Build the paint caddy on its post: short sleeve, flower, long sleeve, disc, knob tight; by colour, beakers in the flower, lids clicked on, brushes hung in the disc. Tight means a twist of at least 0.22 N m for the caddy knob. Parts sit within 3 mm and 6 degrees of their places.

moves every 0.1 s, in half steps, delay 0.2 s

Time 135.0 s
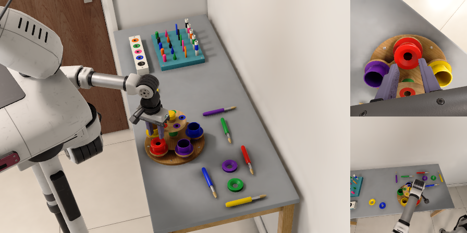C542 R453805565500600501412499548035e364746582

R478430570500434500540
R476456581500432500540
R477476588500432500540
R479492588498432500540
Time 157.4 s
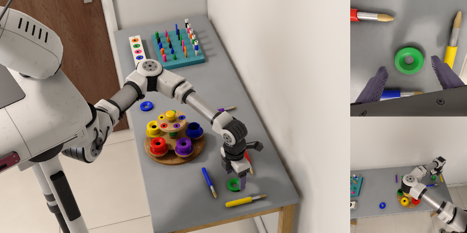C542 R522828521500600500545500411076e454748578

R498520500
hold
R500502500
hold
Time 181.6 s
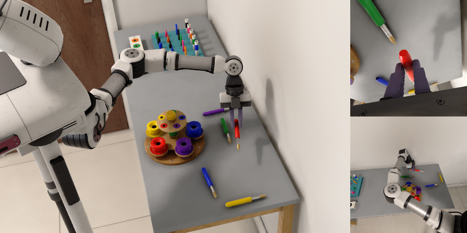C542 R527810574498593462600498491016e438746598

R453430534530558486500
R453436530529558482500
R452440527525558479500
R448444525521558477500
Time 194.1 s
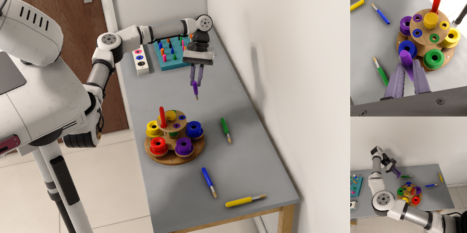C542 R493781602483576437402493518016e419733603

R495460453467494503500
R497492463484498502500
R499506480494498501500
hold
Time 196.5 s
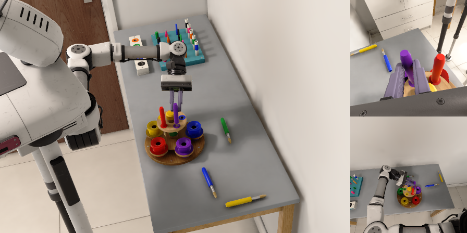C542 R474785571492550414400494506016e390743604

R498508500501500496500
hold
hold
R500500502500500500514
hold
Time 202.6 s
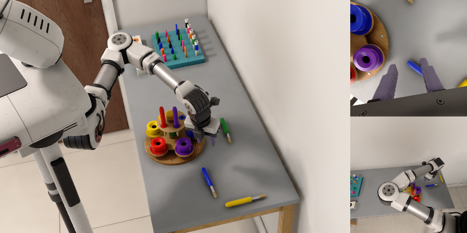C542 R499803545508598518593500463040e431732599

R492554458480434501500
R494556459480436499500
R495554467484450500500
R497548479490474499500
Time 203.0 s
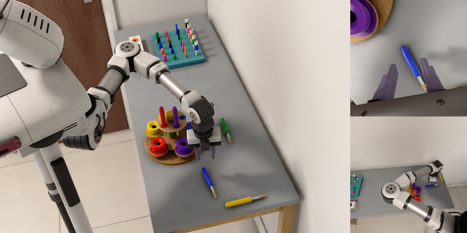C542 R497814537500600506600500509040e436741599

R499534494496490499500
hold
hold
hold
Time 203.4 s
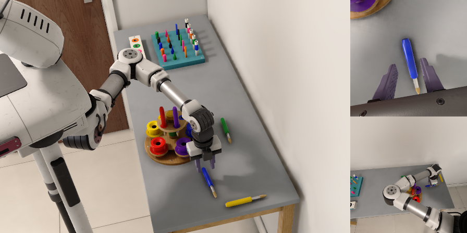C542 R497823533500600500596500527040e436749599

R500502500
R502514500
R502526500
R502536502
R502538502500500498500
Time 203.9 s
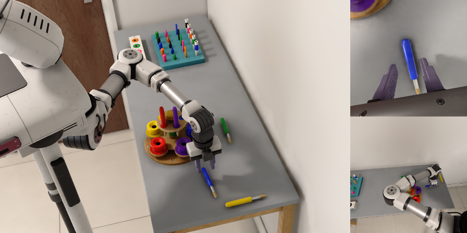C542 R497824533500600500596500527040e436750599

R502534500
R500524500
R500514500
hold
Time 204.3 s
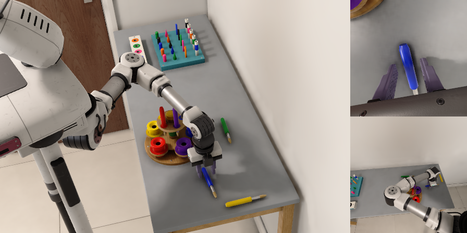C542 R497831534501600500596499527040e436753599

R500500500
R500500500500500500469
hold
R500500500
hold
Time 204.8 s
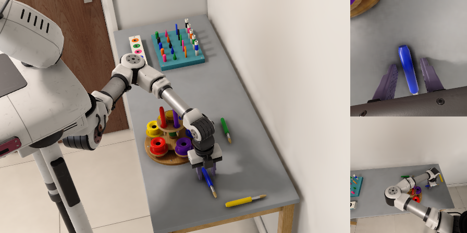C542 R497833534501600500596499527040e437754599

hold
hold
hold
hold
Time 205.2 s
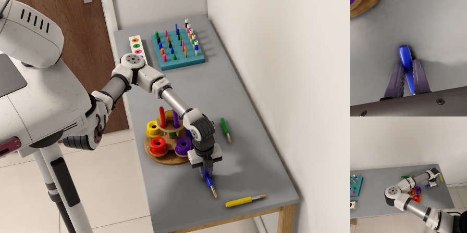C542 R497833534501600500596499527016e437754599

R500478500502502500500
R500456502504506501500
R502428516512522502500
R503410539522538503500
R508402568530550502500
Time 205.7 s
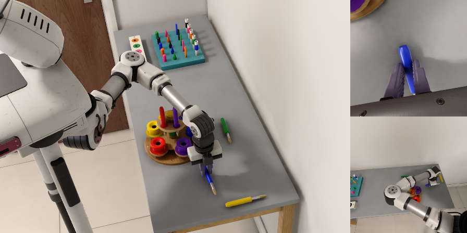C542 R497827534500600502597499523016e437751599

R513406593535556499500
R516412611535556495500
R516416617534556491500e424436507
R513418619532556488500
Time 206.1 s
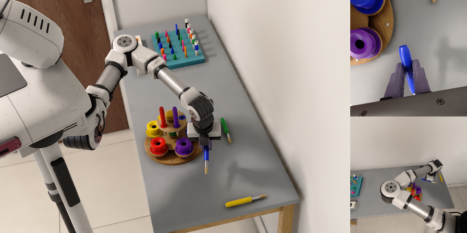C542 R499807549505597522599498487016e434734598

R510418617531558484500
R504416614531558482500
R496414611529558478500
R489414607526558475500
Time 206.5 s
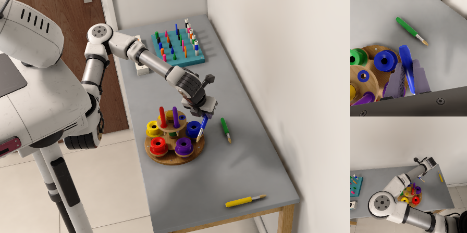C542 R502790573526589537586497449016e415722600

R481414604524558473500
R471414601520558471500
R464414596517558468500
R459416587515556468500
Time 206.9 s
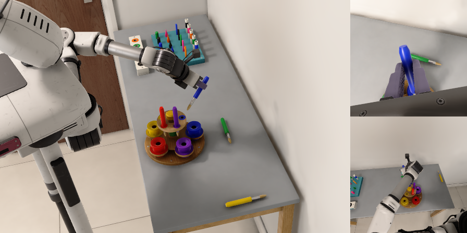C542 R499773595555576535558496418016e383722598

R456420581513552467500
R449424574508550469500
R441426570504550470500e479632493
R438432566500552470500
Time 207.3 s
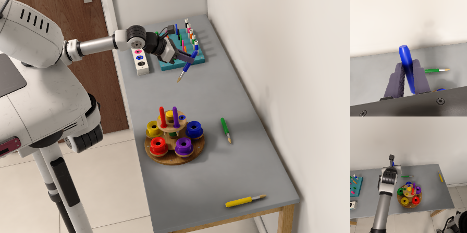C542 R492758610578561517526495404016e357737591

R441446558499554467500
R447472545495558467500
R455504530491560466500
R470544514486560468500
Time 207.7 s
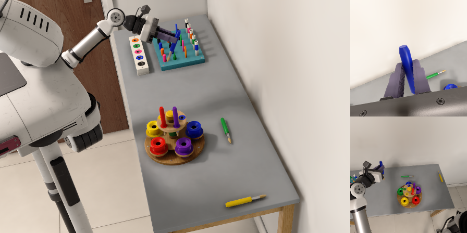C542 R478743625591538482484493402016e357761590

R486580498484560469500
R498600484483556475500
R503606476483550479500
R507592477486540486500
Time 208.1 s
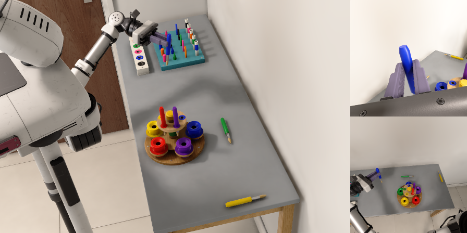C542 R472752628582513444444493417016e371778594

R511568479491524493500
R512538484496512497500
R505516491
R503504496
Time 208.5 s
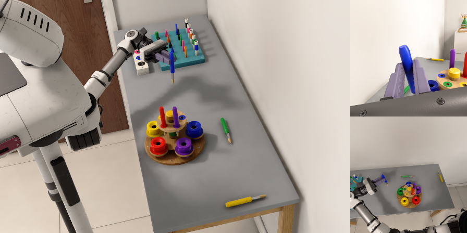C542 R473769624567500426426492433016e384787594

hold
hold
R502498484
R505498464
R510498443
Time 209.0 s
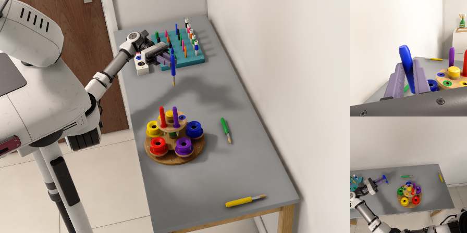C542 R473770624566500425425492434016e385788593

R512498427
R514498417e470540469
R512498413
R512496413
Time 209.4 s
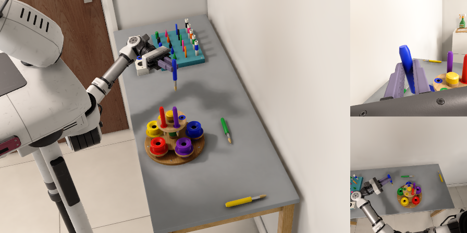C542 R475770613566500425425492434016e381794589

R512496413
R512502415
R511504423
R510512445
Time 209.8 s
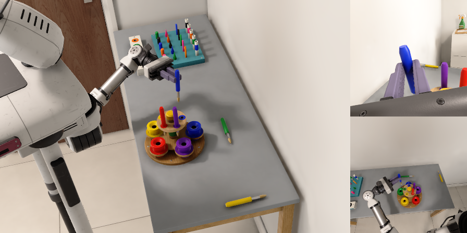C542 R478769595566501425425492434016e376803582

R505518466
R502516486
R501506496
hold
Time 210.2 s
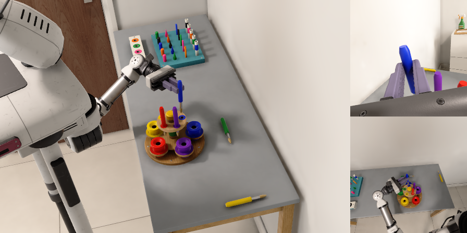C542 R480772583566500425425491434016e375809576

hold
R500512502
R500524502
R498530500
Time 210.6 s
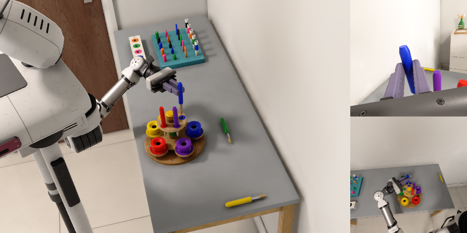C542 R480773582566500425425492434016e375809575

R496530497e494508487
R496532497502500500500
R496532497
R496534497504500499500
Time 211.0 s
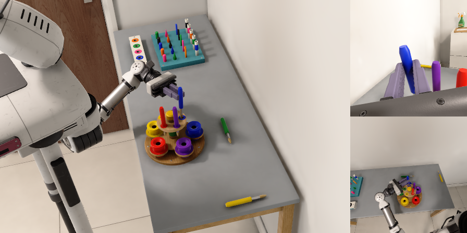C542 R479779582566500425425492434016e375812573

R496536497505500495500
R497542495509502495500
R499546496510502497500
R498536498508500499500
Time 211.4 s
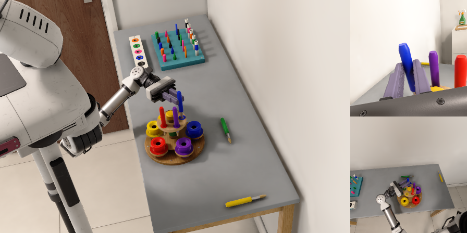C542 R478784582567498425425497433017e375814569

R500524500
hold
hold
R497502504496502499500
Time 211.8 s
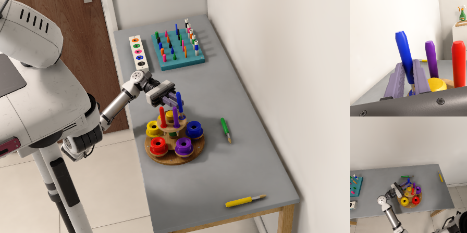C542 R478787581567498425425501433016e375817566

R495492505491502495500
R497494504493500495500
R500500498496500497500
R501512496
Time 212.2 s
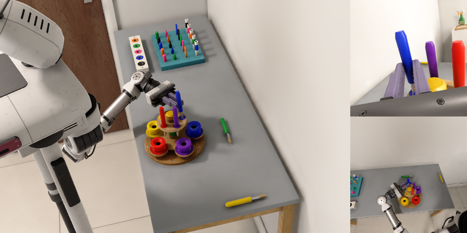C542 R477787582566494425425500434015e376818566

R502518498
R500514500498500500500
hold
R500500500
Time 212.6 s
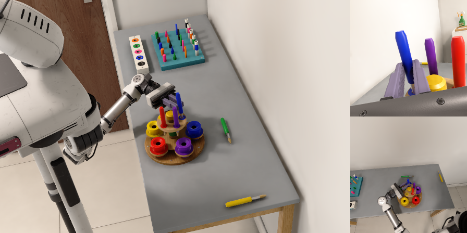C542 R478789582566493425425500434015e377819564

hold
R500500500502502500500
R500502498504508503500
R503502496507518505500
